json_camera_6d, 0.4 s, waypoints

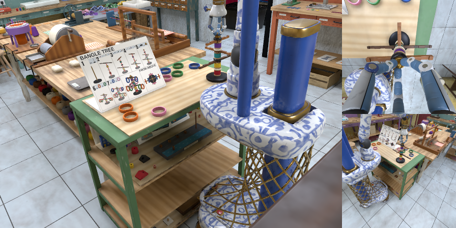R 253 -441 1544, 6 85 52, 98 -14 11, 11, tips 0 -13 146, 14 4 145, -13 4 145. Base. Camera 1560, -7 -86 -51
{"arm": {"position": [0.253, -0.441, 1.544], "rotation": [-0.169, -0.506, 0.846, 0.984, -0.138, 0.114], "gripper": 0.011, "thumb": [0.000, -0.013, 0.146], "index": [0.014, 0.004, 0.145], "middle": [-0.013, 0.004, 0.145]}, "base": [0.000, 0.000, 0.000]}

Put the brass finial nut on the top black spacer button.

{"arm": {"position": [0.256, -0.437, 1.546], "rotation": [0.550, -0.461, 0.696, 0.832, 0.239, -0.500], "gripper": 0.000, "thumb": [0.000, -0.007, 0.143], "index": [0.007, 0.006, 0.144], "middle": [-0.009, 0.005, 0.144]}, "base": [0.000, 0.000, 0.000]}
